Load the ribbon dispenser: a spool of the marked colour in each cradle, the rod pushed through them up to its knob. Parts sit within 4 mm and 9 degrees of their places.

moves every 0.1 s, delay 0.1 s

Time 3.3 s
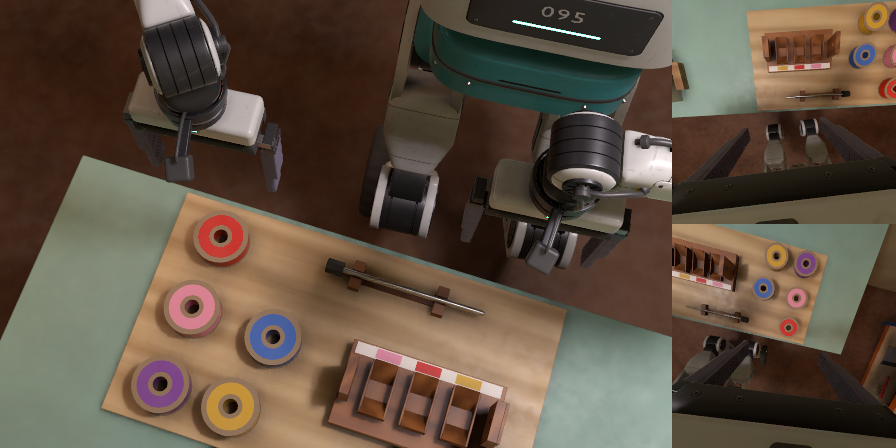C571 R469759353500600500403500522128e447691425 L559763332500600500402500522128e633707325

hold
R499500500
R495501501499502501500
R487502503499504501500
R480504506498506501500
R474506508497508502500
R470509510497509503500e492518519
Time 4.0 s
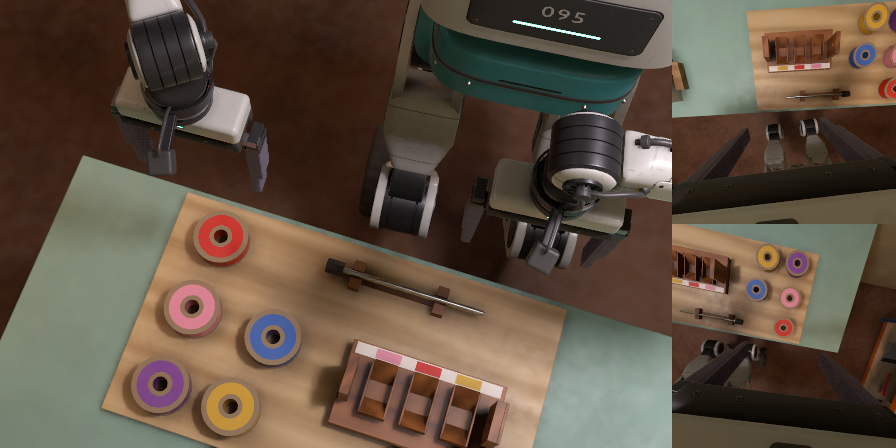C571 R462760355498600497404499530128e444697431 L559763332500600500402500522128e633707325

R468512510497511503500
R468517510497512503500
R471522509497511503500
R475525506497510502500
R481528501497509502500e492540506
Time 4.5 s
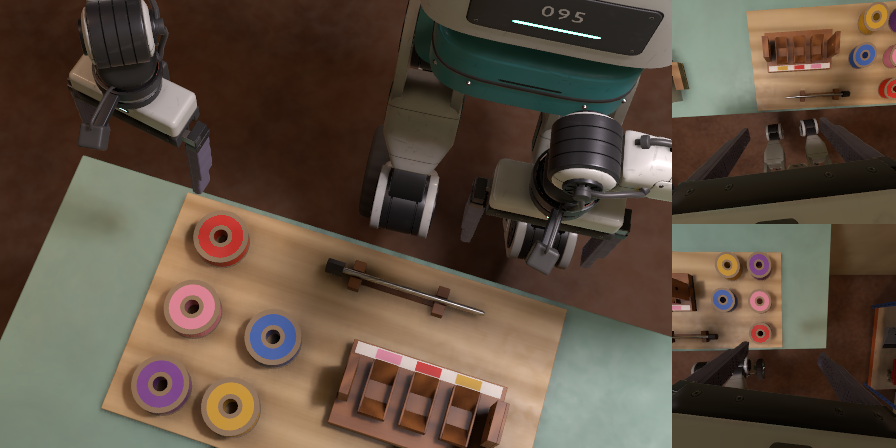C571 R447768360493599492412498547128e440710439 L559763332500600500402500522128e633707325

R488529494496507503500e493542498
R494528488496505503500e493543491
R501526482496504503500e495542484
R507523476496502504500e497539477
R511517471496500505500e499532473
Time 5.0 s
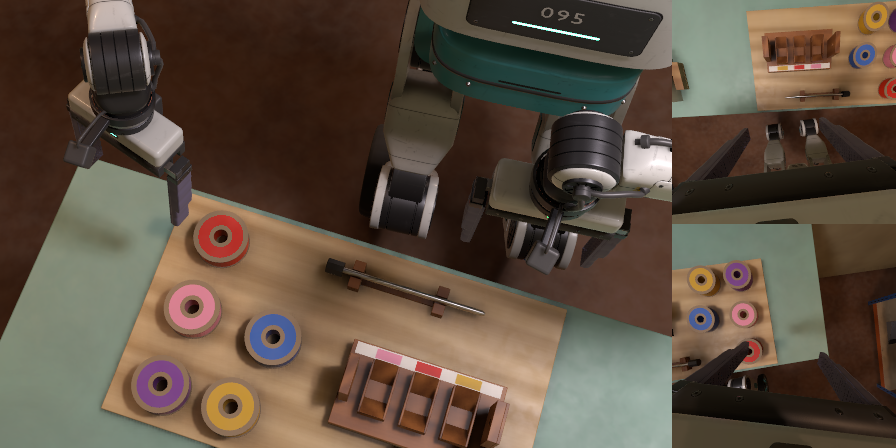C571 R441784355488598486418498558128e436734436 L559763332500600500402500522128e633707325

R514510468495498506500e501526469
R515505469495498506500e502520471
R515501471495498506500e503515472
R515499474495497505500e503510477
R513497478495497504500e503508482
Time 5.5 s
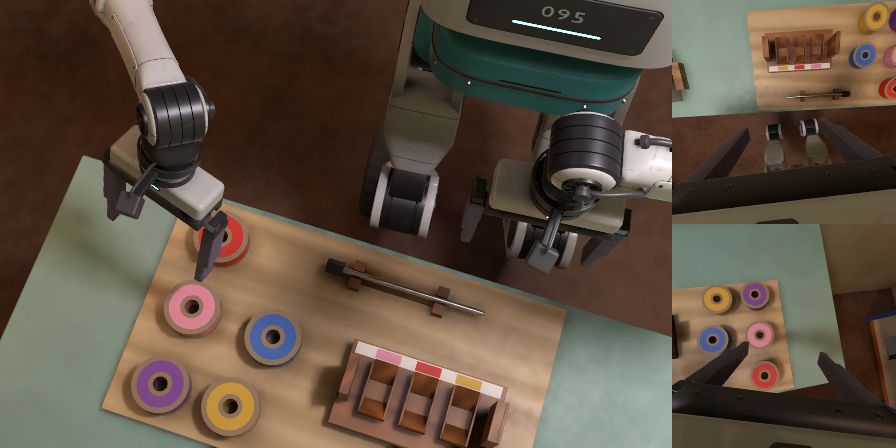C571 R450789337477595476417494556128e437749417 L559763332500600500402500522128e633707325

R510497483496498503500e503504485
R507498490498499502500e502501489
R503498496
hold
hold
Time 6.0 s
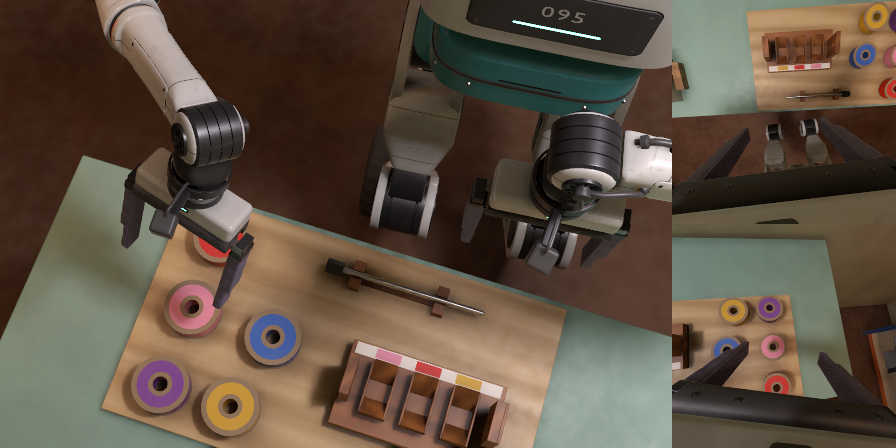C571 R454787330474592472416493554128e438750413 L559763332500600500402500522128e633707325

hold
R500501500 L501500500
R501501497498501501500 L506500504
R502501493496503502466 L513500509
R507502482494506504500 L525500516
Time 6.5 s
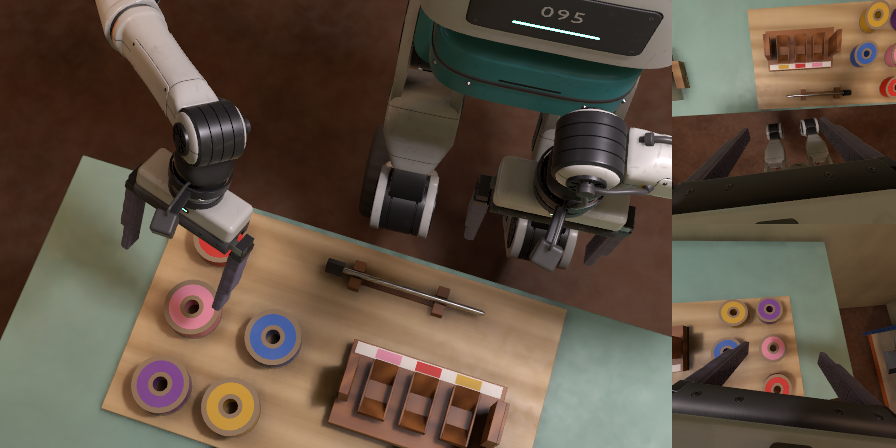C571 R454788329472591469417494556128e438751412 L562763334500600500402500522128e636707325

R511505469492509506500 L534500520
R515507459491509506500 L529500517
R517508455491508506500e518509458 L517500511
R517511454492508506500e516497460 L507500505
R516513455491507505500e517492462
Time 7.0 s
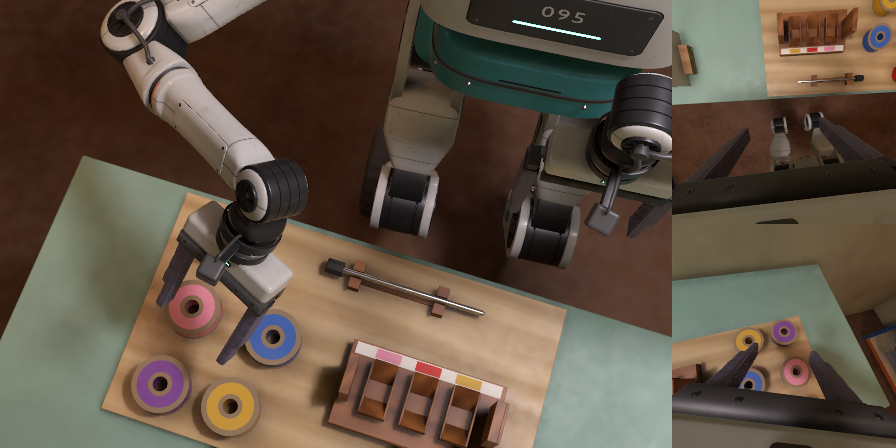C571 R461791310458583463428494569094e445757395 L574763341500600500402500522128e647707326

R515517458491508505500e517491466
R513520464491508506500e519492468
R509520475492506505500e515495478
R504518487494505503500e509498488
R501511495e504500495
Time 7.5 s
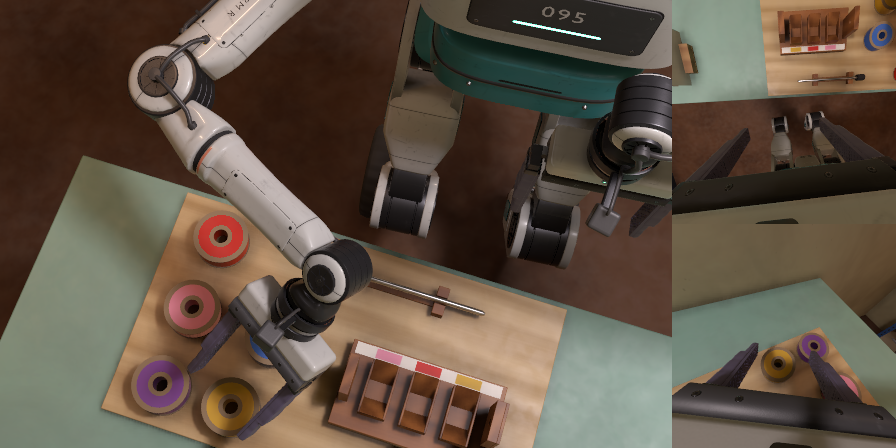C571 R468801291445572458438499579094e455753377 L574763341500600500402500522128e647707326

R500505499499500500500
R500502500
hold
hold
R500503500
R500507501
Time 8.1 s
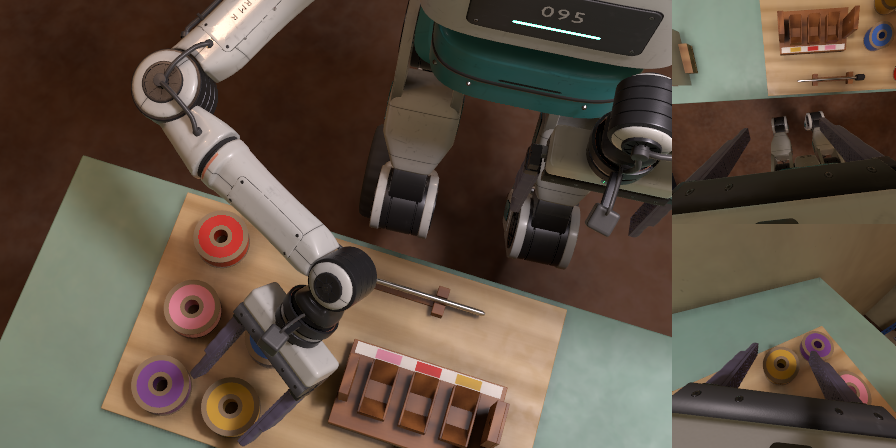C571 R468804290444571457439500579094e457753376 L574763341500600500402500522128e647707326

R500515501
R500522500
R501523499
R501520500
R500512500
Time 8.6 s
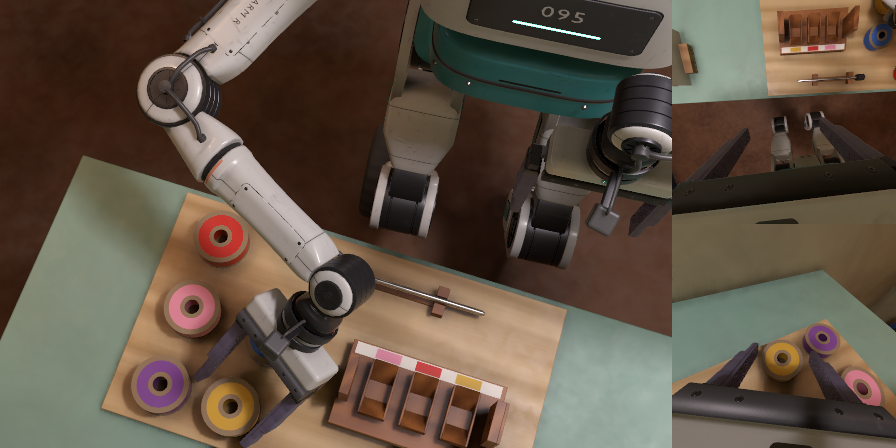C571 R468813290444571457439500579094e458758376 L574763341500600500402500522128e647707326

R500506500500500500476
R500503500
hold
hold
R500500500
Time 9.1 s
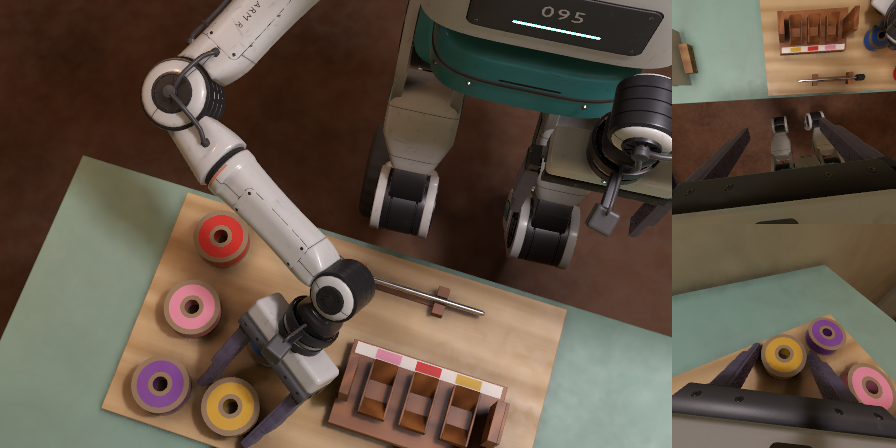C571 R468816291444571457439500580077e458758376 L574763341500600500402500522128e647707326

hold
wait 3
R500496500500500499500
R501492500500501498500
R503485500501504494500
R506479500502506489500
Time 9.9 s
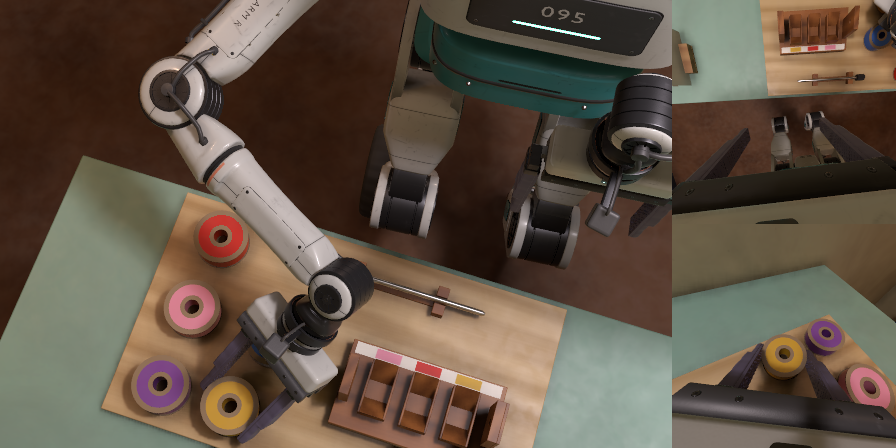C571 R468814291445572458440501580075e458758376 L574763341500600500402500522128e647707326

R510476500503507485500
R515476500503507483500
R521477500502507483500
R525478499502508483500
R529479499503508483500
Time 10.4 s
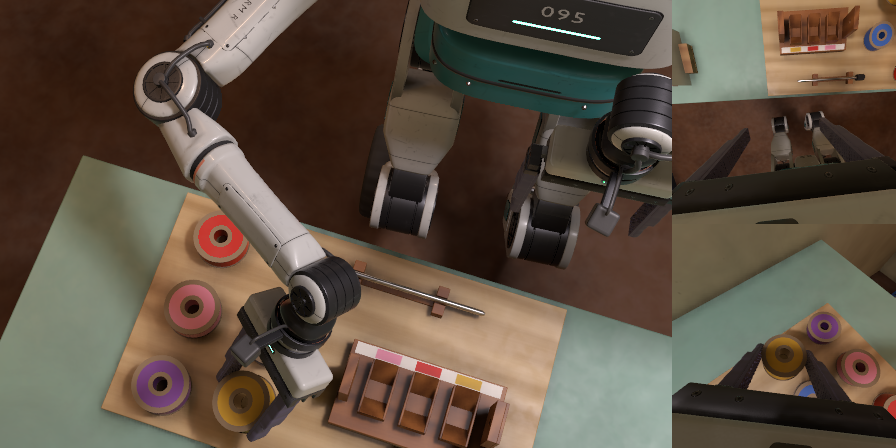C571 R477801291464588468454513588075e459751372 L574763341500600500402500522128e647707326

R533479499503508483500
R536481499503508484500
R538482499503508484500
R539484498503508483500
R540486498503508483500
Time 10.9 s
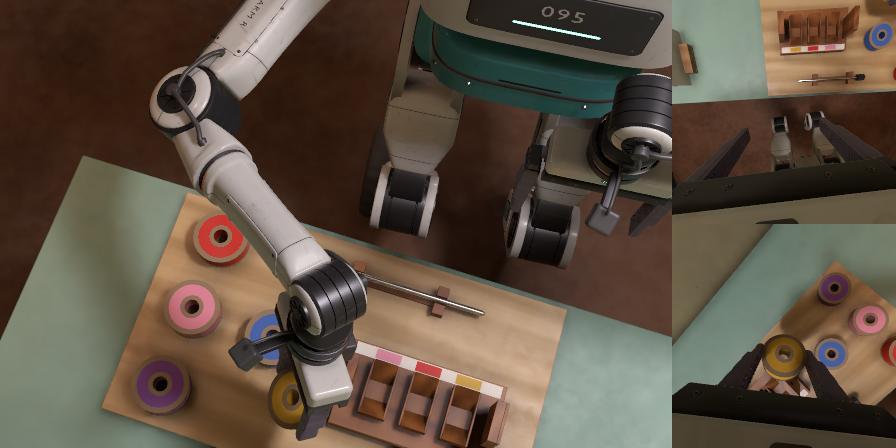C571 R497790290491597478474519595075e466748365 L574763341500600500402500522128e647707326

R541488499502508483500
R542490499502508483500
R541494498503507483500e514509493
R540496498503507483500e513512495
R539499498502508483500e510514498
